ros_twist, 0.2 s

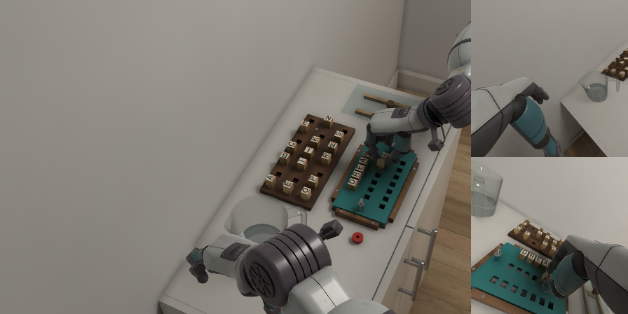R 608 10 61, 8 4 -100, 99 15 8, 4, tips 21 40 153, 24 74 155, 9 55 79. L 537 570 308, 0 1 -100, -100 0 0, 119, tips 22 14 152, 30 -130 154, 6 -130 154. Camera 138 923 1242, 48 -45 -75, -76 -64 -9

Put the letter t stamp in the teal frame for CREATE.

right_twist: {linear: {x: 0.001, y: 0.000, z: -0.024}, angular: {x: 0.00, y: 0.00, z: 0.00}}
right_gripper: {position: 0.000}
right_thumb: {thumb_x: 0.000, thumb_y: 0.000, thumb_z: 0.000}
right_index: {index_x: 0.000, index_y: 0.000, index_z: 0.000}
right_middle: {middle_x: 0.000, middle_y: 0.000, middle_z: 0.000}
left_twist: {linear: {x: 0.000, y: 0.000, z: 0.000}, angular: {x: 0.00, y: 0.00, z: 0.00}}
left_gripper: {position: 0.119}
left_thumb: {thumb_x: 0.000, thumb_y: 0.000, thumb_z: 0.000}
left_index: {index_x: 0.000, index_y: 0.000, index_z: 0.000}
left_middle: {middle_x: 0.000, middle_y: 0.000, middle_z: 0.000}
